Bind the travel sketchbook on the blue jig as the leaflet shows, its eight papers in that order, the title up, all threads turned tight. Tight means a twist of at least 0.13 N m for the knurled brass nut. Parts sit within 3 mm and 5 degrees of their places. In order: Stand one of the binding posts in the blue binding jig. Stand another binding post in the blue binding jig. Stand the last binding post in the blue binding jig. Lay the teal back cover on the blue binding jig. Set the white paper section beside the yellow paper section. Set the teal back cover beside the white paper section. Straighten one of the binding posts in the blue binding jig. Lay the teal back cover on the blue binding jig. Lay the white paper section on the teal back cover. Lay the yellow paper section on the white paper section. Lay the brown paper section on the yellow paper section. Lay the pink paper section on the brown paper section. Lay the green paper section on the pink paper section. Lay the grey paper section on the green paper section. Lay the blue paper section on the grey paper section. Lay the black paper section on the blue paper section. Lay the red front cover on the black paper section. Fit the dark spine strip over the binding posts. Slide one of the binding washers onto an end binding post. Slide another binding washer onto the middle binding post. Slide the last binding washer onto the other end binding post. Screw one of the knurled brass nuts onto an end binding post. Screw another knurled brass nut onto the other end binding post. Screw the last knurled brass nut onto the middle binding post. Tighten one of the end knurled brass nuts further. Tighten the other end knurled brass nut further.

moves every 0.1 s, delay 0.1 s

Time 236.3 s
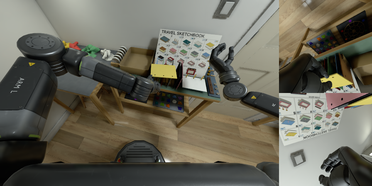C555 R606559356542441568436533569013t515533624i521560626m504560625r488561622l472563609e638555243 L520595342527510596476404517001t515465625i516442626m506456574r490460566l479461560e433539311 E500552

R472504485502494474500 L509501492511515511500e513488500
R474505485502494475500 L508500492510514510500e511489500
R474506485502493476500 L508499492509513510500
R475507485502494477500 L507500492508512509500
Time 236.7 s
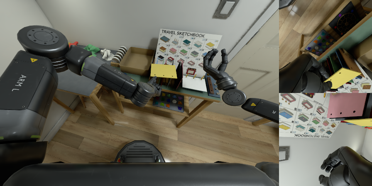C555 R595560350514429569445552565013t515533624i521560626m504560625r488561622l472563609e639553240 L524594339544502590493400506001t515465625i516442626m506456574r490460566l479461560e437534311 E500552

R476507484503494478500 L507503499505508506500
R478508484503494479500 L507508507
R479508485503494481500 L508512513e504517503
R480508486503495482500 L508513513e503525503
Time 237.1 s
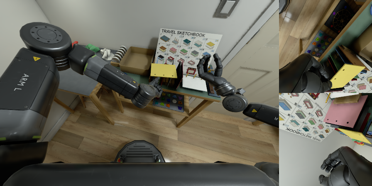C555 R586563344488427567457564563013t515533624i521560626m504560625r488561622l472563609e639551237 L528596339552500585500400500001t515465625i516442626m506456574r490460566l479461560e440533311 E500552

R482508486503495483500 L507513513e501523503
R484508487503496485500 L505512511
R490504492502497491500 L503507507
R494500496
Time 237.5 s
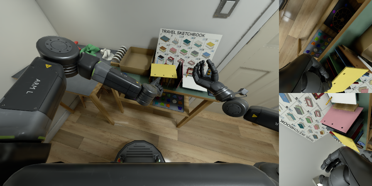C555 R579567339469429563467570563013t515533624i521560626m504560625r488561622l472563609e639550235 L531601344552500585500400501001t515465625i516442626m506456574r490460566l479461560e441541312 E500552

hold
hold
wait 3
R499499501 L500499501
hold
